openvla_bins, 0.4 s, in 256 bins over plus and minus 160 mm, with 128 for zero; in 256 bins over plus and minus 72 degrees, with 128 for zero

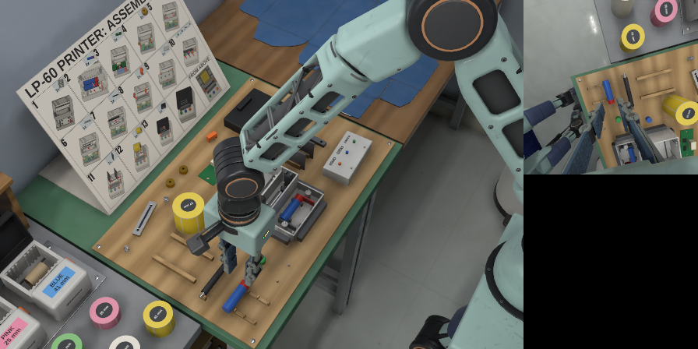R -36 160 1145, -1 60 80, -84 -44 32, 30. Base. Camera 1093, 0 -61 -79

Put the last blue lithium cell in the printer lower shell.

124 147 139 128 128 127 56 128 128 128
